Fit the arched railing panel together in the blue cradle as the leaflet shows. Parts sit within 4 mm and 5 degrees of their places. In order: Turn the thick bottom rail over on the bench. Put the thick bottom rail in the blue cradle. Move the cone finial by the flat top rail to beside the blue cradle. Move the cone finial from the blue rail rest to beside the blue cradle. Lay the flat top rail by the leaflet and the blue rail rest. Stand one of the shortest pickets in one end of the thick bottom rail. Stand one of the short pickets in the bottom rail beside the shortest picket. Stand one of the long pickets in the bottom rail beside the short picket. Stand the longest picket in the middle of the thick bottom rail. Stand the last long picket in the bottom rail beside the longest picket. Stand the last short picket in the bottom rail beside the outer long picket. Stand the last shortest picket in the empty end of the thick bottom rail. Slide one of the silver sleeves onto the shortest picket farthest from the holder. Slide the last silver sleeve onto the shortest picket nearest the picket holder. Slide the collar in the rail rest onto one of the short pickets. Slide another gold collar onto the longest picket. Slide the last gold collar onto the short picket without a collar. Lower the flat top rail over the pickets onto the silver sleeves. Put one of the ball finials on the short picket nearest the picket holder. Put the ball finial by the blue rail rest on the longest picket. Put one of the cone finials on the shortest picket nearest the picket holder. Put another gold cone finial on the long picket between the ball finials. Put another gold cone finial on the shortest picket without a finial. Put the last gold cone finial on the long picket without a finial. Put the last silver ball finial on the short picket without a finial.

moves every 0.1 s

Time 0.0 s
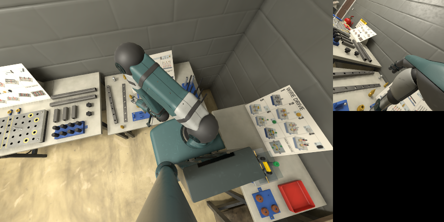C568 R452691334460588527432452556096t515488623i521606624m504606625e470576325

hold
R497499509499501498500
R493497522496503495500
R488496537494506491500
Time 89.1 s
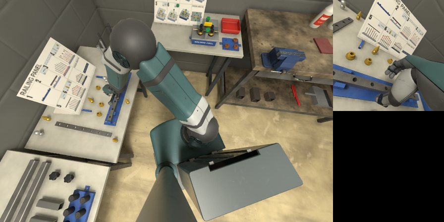C568 R410674344497600501414497551055t515512624i524581625m506582625e482549308

R443493500499495500500
R443500502499495500500
R444504503500496499500
R444507504500496499500
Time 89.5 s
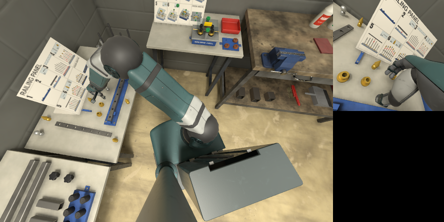C568 R388675345499600500411499545055t515512624i524581625m506582625e473558308

R444508504500496500500
R446509505500496500500
R451510505501497500500
R464511503501498500500
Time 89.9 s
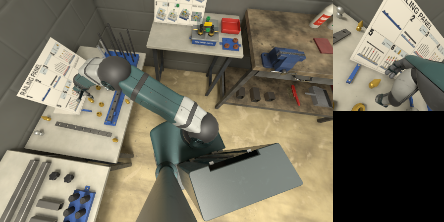C568 R367678347500600500409501541055t515512624i524581625m506582625e462574309

R478511502501499501500
R491508501
hold
R500501500500500500500
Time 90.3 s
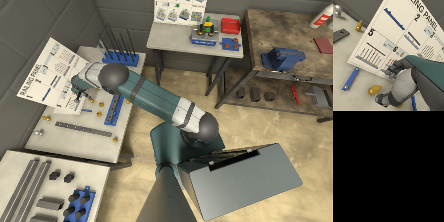C568 R363681348500600500408500540055t515512624i524581625m506582625e459581310

hold
R500500500
R500501500t501507500i499495500m500495500
R500507500
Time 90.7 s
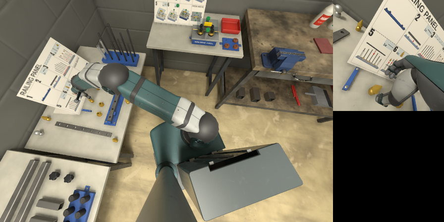C568 R363681348500600500408500540053t515513624i524581625m506581625e459581310

R500515501i500495500m500495500
R500524501t500504500i500495500m500495500
R500528501t500503500i500495500m500495500
R501526500t500503500i500495500m500495500
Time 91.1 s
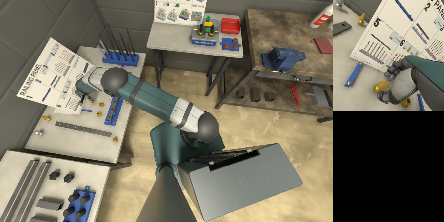C568 R363691348500600500408500540038t515520624i524573625m506574625e457587311

R500520500t500503500i500495500m500495500
R500511500t500503500i500495500m500495500
Rt500504500i500495500m500495500
Rt500504500i500495500m500495500
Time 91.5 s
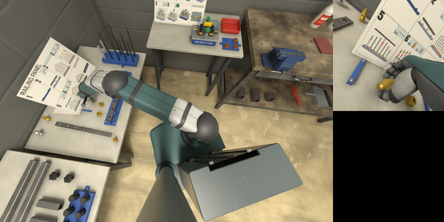C568 R363695348500600500408500540030t516523624i524568625m506568625e457591311

Rt500504500i500495500m500495500
Rt500504500i500495500m500495500
Rt499504500i500495500m500495500
Rt499504500i500495500m500495500
